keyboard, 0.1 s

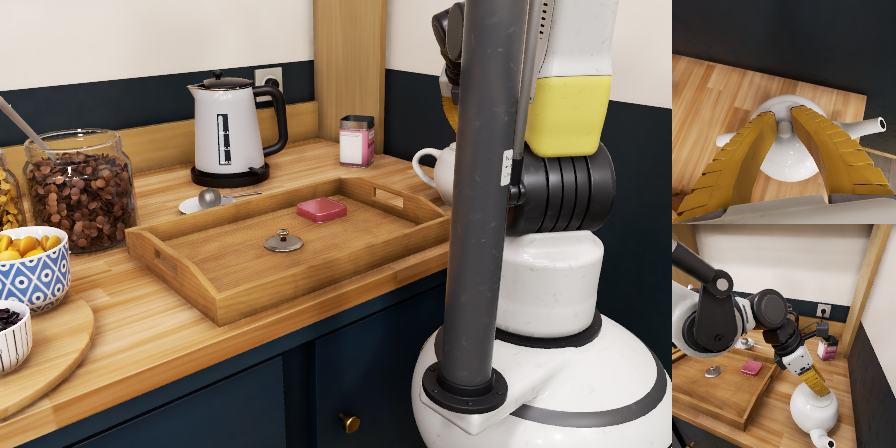R 270 278 1191, 26 80 54, 90 -1 -43, 16. Camera 421, 0 37 93, 100 1 0

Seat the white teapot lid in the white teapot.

> z35
